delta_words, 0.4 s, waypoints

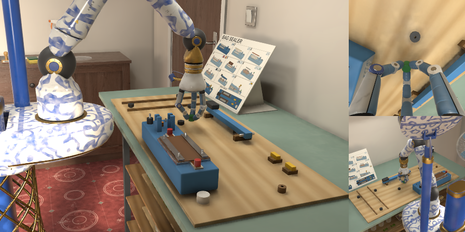R 66 405 1201, 0 100 0, 94 0 33, 14, tips 0 -16 146, 13 7 146, -13 7 146. Base. Camera 470, 1 32 95, 100 -2 0

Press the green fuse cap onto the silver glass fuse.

R left 97 up 69 near 72 tipaway 0 close 14t500511495i486492492m514492492
